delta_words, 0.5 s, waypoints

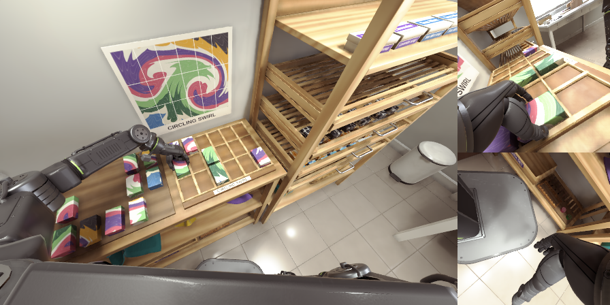R 218 977 -55, 32 80 -51, -43 60 68, 81, tips 13 -10 103, 18 89 104, 3 90 105, -11 90 102, -24 88 86. L -199 594 374, 12 96 -26, -91 0 -42, 30, tips 12 -10 105, 12 -68 105, 5 -37 53, -8 -35 48, -18 -34 43. Base. Camera 1489, 0 80 60, 100 0 0

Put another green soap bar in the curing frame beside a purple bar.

R right 0t500500500i500500500r500500500l500500500 L left 1 down 2 open 3t501502500i500499500m500500500r500501500l500501500 B500500500
